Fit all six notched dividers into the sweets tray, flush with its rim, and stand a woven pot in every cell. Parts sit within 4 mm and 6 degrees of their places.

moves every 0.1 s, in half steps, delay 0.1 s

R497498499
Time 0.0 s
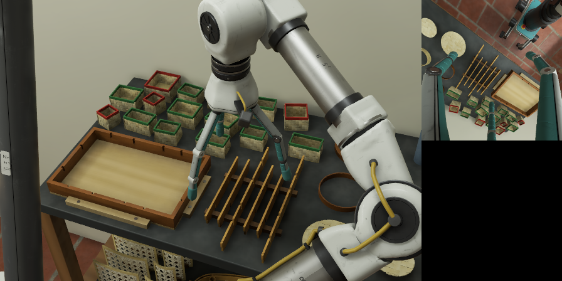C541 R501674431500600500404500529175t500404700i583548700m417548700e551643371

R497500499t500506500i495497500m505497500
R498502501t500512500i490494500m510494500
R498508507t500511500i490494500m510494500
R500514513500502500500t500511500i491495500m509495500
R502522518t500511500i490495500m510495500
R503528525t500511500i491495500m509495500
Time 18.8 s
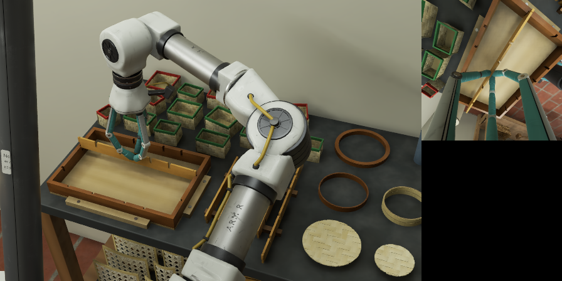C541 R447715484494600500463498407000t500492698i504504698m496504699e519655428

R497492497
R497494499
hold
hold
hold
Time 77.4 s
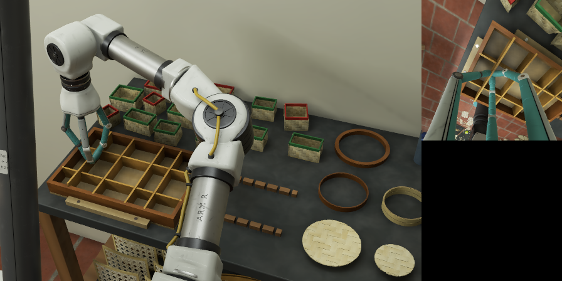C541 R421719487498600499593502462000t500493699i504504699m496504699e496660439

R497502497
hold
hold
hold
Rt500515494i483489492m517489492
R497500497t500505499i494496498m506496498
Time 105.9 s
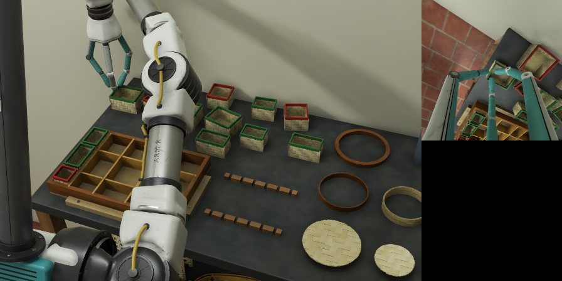C541 R427713550500600501593500463015t500486699i512507700m488508700e472659474

R499510498
R499522498t500503500i497498500m503498500
R499528496t500505500i495497500m505497500
R499524496t500505500i495497500m505497500
R497514497t500505500i495497500m505497500
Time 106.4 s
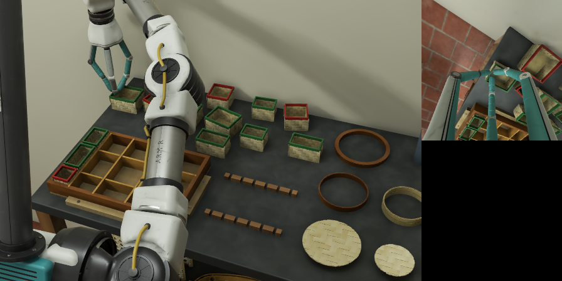C541 R427717550500600500593500463005t500490700i508505700m493505700e474661474

Rt500501500i495497500m505496500
Rt500503499i497497499m503497499
Rt500508496i492494495m508494495
Rt500513494i485491492m514491492
Rt500514495i483490492m516490492
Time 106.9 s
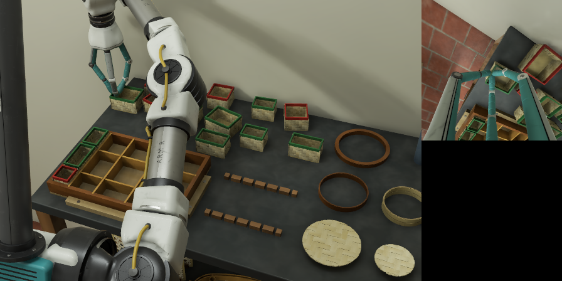C541 R427718550500600500593500463000t500492698i504503699m496504699e474662475

Ri484490492
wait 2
R499484498
R499468498
R497440497
R497420492500504500500
R499422475500516500500
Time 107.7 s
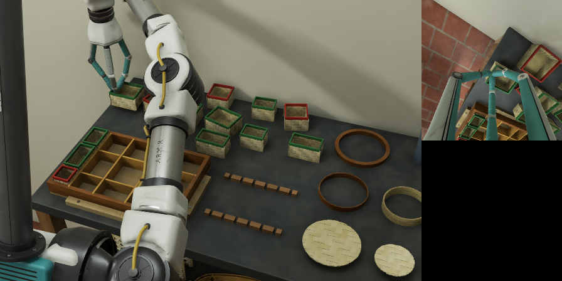C541 R427712550500600500593500463000t500493699i504504699m496504699e471658474

R501438455500532500500
R502464425500554500500
R503482399498576501500
R506494376498592501500
R505496364498602501500e600462448
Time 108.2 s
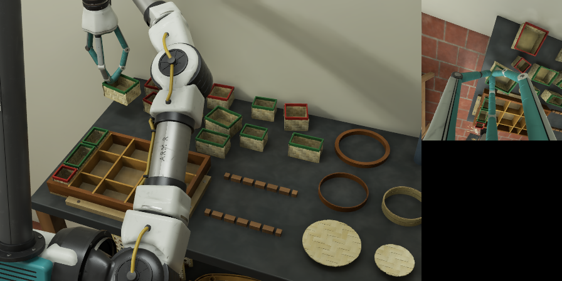C541 R428702537500600501575500433000t500493699i504504699m496504699e485650467

R506498359498606501500e590460443
R505498357498606501500e581456436
R504500360498606501500
R503500364498602501500
R503502380498590501500
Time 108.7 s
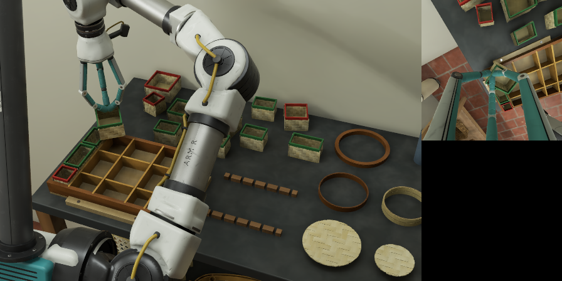C541 R429702507500600501506501400000t500493699i504504699m496504699e502640453

R503508403496574501500
R500516436496550501500
R499520462496530501500
R498516484497514499500
hold
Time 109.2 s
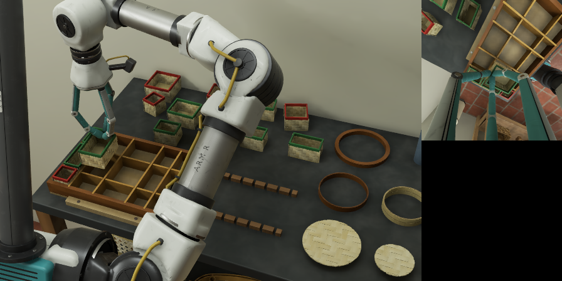C541 R430705490500600500463500407000t500493699i504504699m496504699e508637446

R497500499
hold
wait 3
R498498501
hold
hold
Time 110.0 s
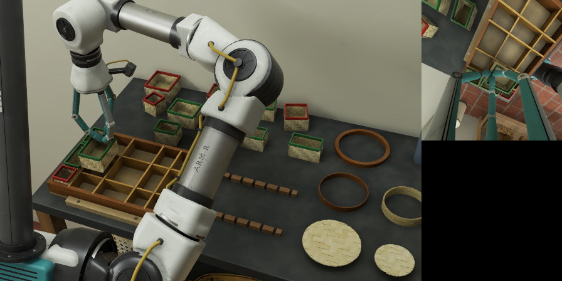C541 R430705490500600500462500407000t500493699i504504699m496504699e507637447

hold
hold
R496506500498500501500
R496514500496502501500
R496522500
R497524499
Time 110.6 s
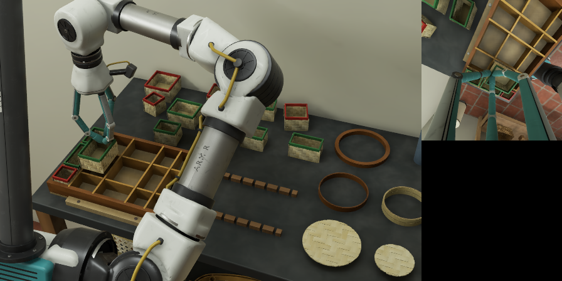C541 R430708490500600498461498408000t500493699i504504699m496504699e508638448

R497526499498500501500
R497530499e507512506
R497532499
R497528499
R497520499
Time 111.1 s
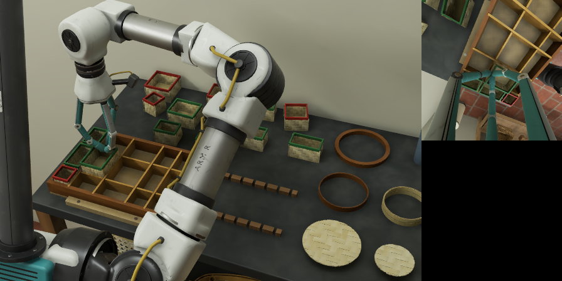C541 R430714490499600497461497408000t500493699i504504699m496504699e508640449

R497512499
hold
hold
hold
hold
R497500499t500506498i492495497m508495497
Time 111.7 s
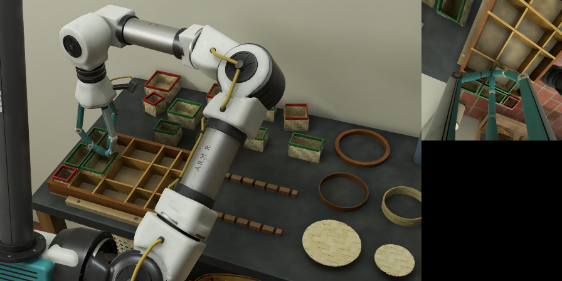C541 R430716490499600497461497408000t500493699i504504699m496504699e508641449

Rt500501500i500500501m500500501
Rt500499500i501500500m499500500
R497496499t500498499i501500499m499500499
R497484499t500498499i502500499m498500499
R498470501t500498500i502501500m498501500
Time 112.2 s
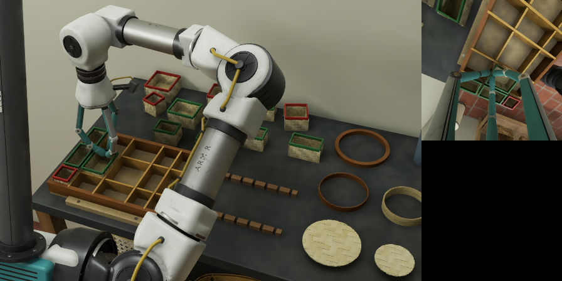C541 R430716490499600497461497408005t500490698i506505699m494505699e508641449

R503458509502500499500t500496501i505502500m495503500
R508454527m495502500
R521466556504500499500t500498500
R530482587506500498500i502501500
R542496615508500497500
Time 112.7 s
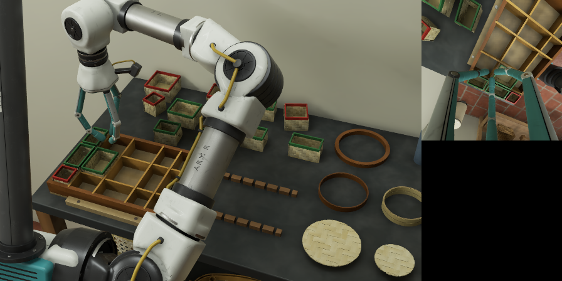C541 R434708501500600499461499408015t500486699i512507699m488507699e507640450

R548498631509502497500e478520532
R552498641509502495500
R553498645511502494500
R551498645511500496500
R552502641511500496500
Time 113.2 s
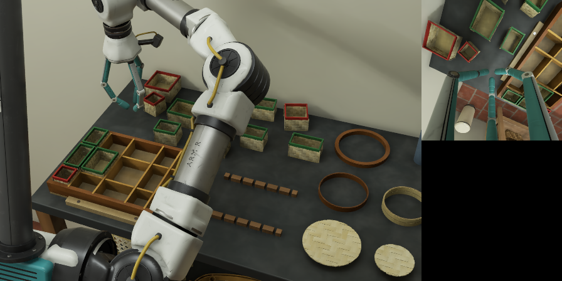C541 R445708529502600504461505408015t500486699i512507699m488507699e500645458

R546504624509500497500
R537510601509502497500
R526518569
R515522541
R504516518
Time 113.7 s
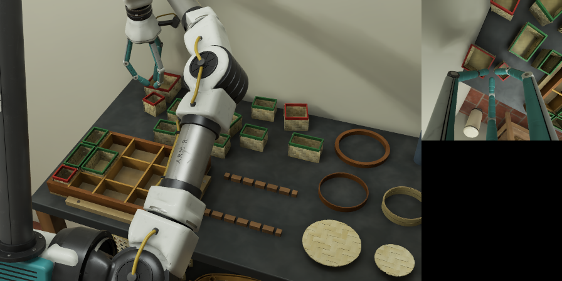C541 R453712550503600509460509409015t500486699i512507699m488507699e493652465

R500506506
hold
hold
hold
R497510499
R497522497t500501500i498499500m502499500
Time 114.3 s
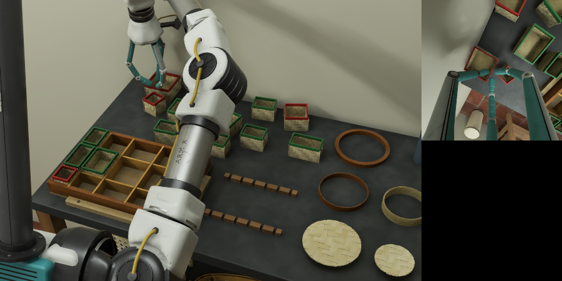C541 R453713551504599510460510409015t500486699i512507699m488507699e493653466

R497528497t500504500i496498500m504498500
R497524497
R497512497t500504500i496498500m504498500
Rt500504500i497497500m504497500
R497500499i497497500
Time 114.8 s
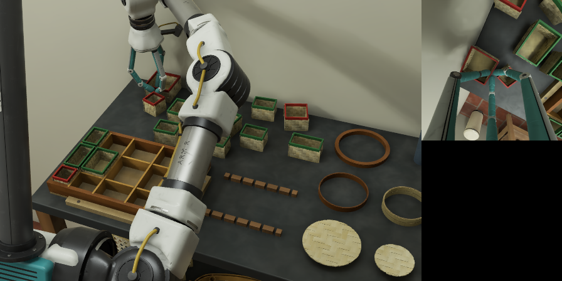C541 R453718551504599510460510409004t500491699i507505699m493505699e494654466

Rt500499500i496497500m504497500
Ri496497500m504497500
Rt500504499i497498498m504497498
Rt500510497i491495495m509494495
Rt500515495i484491492m515491492
Rt500514494i483490492m516490491
Rt500514495m516490492
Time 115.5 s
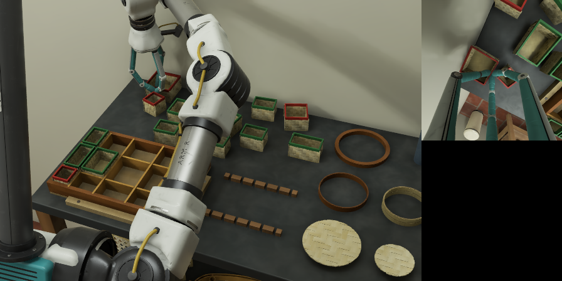C541 R453718551504599510460510409000t500492699i505503699m496503699e494654466

hold
hold
hold
R497484499
R497466499
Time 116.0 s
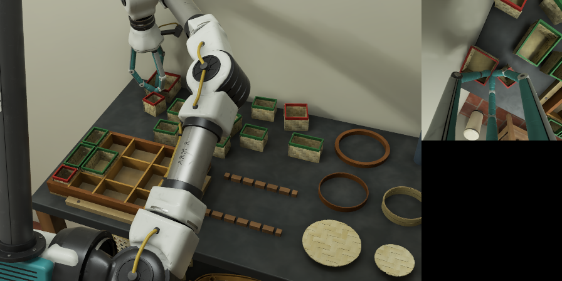C541 R453718551504599509460510409000t500492699i504503699m496503699e494654466

R497438497
R497418491
R494420472e491464482
R491438448501498497500
R487464411
